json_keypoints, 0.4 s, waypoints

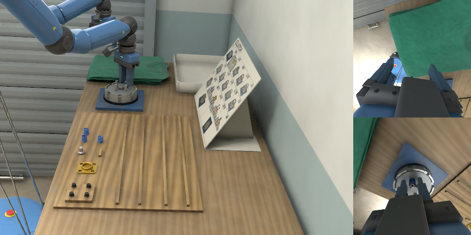R 561 49 78, 0 0 -100, 41 -91 0, 30. L 553 352 137, 0 0 -100, 72 -70 0, 94. Base. Camera 43 -1519 777, 38 80 -46, 91 -40 7
{"right": {"points": [561.0, 48.6, 198.4, 550.7, 71.3, 78.4, 571.1, 25.8, 78.4]}, "left": {"points": [553.7, 351.7, 256.8, 594.3, 312.4, 136.6, 512.4, 391.7, 137.0]}, "base": [0.0, 0.0, 0.000]}

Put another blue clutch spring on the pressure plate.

{"right": {"points": [549.3, 35.0, 220.0, 539.1, 57.7, 100.0, 559.5, 12.2, 100.0]}, "left": {"points": [553.6, 351.7, 256.9, 594.3, 312.4, 136.7, 512.4, 391.7, 137.1]}, "base": [0.0, -0.1, 0.000]}
